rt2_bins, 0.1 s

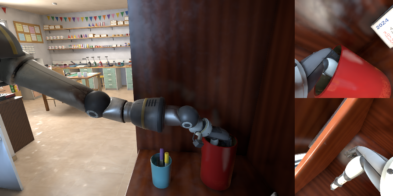R 456 44 645, 46 87 17, 84 -49 22, 81, tips 13 -10 103, 18 89 104, 3 90 105, -11 90 102, -24 88 86. L 758 303 131, 21 20 -96, -97 -11 -23, 5, tips 13 -27 104, 14 -51 105, 6 -38 53, -8 -36 47, -18 -35 43. Camera 571 -199 497, -15 94 -31, 99 15 -4

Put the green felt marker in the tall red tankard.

0 128 128 128 128 128 128 0 128 128 128 128 128 128 128 128 128 128 128 128 128 128 128 128 128 128 128 128 128 237 128 129 128 128 127 128 128 128 128 128 128 128 128 128 128
